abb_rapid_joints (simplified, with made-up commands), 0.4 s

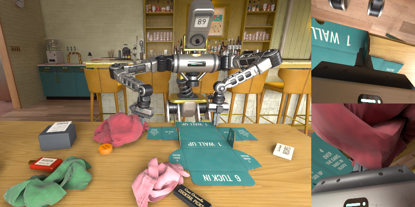R joints 64 74 -84 115 72 -85 68, 345 -358 20, -7 -15 -99, -42 -89 17, 1. L joints 99 23 -124 120 82 -59 93, 318 72 21, 0 -2 -100, 7 100 -2, 2. Torso joints 329. Base. Camera 1191 -316 402, -96 5 -28, 5 100 0
T_ROB_R: MoveAbsJ [64.3,73.7,-84.2,115.2,71.9,-85.1,68.5], v10, fine, tool0;
T_ROB_R: g_MoveTo 1.4;
T_ROB_L: MoveAbsJ [99.4,22.9,-123.9,120.3,81.7,-58.8,93.2], v10, fine, tool0;
T_ROB_L: g_MoveTo 2.1;
Set_torso [329.1];
Set_base [0.0,0.0,0.0];

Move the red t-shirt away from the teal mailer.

T_ROB_R: MoveAbsJ [64.4,73.6,-84.2,115.0,71.5,-85.3,68.5], v10, fine, tool0;
T_ROB_R: g_MoveTo 0.0;
T_ROB_L: MoveAbsJ [99.6,23.9,-124.4,120.9,81.5,-59.2,93.0], v20, fine, tool0;
T_ROB_L: g_MoveTo 0.4;
